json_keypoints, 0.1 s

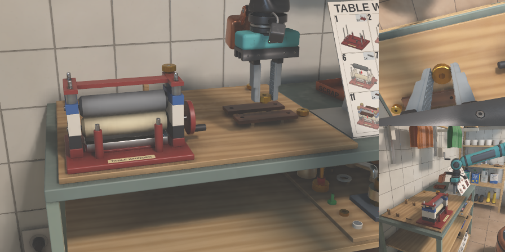R 689 145 876, 0 0 -100, 8 100 0, 26. Camera -106 592 1149, 88 -32 -35, -35 -94 -1
{"arm": {"points": [688.8, 145.3, 995.7, 686.8, 121.8, 875.8, 690.7, 167.8, 875.6]}}

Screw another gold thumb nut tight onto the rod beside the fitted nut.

{"arm": {"points": [700.8, 205.1, 1035.5, 703.0, 185.0, 915.4, 698.5, 226.0, 915.5]}}
